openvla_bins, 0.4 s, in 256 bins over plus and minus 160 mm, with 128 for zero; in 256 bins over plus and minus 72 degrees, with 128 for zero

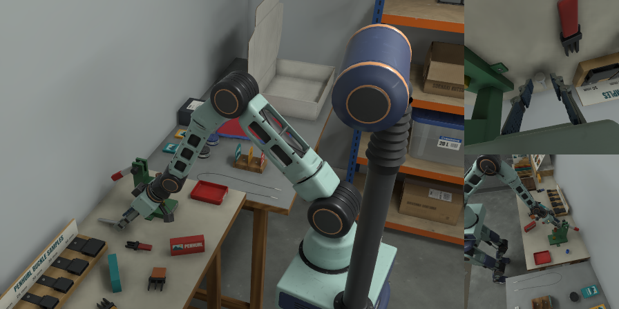R -335 203 1613, -62 50 61, -34 53 -78, 46. Base. Camera 1121, 1 -82 -57

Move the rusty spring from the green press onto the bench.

142 83 99 127 129 126 84 128 128 128
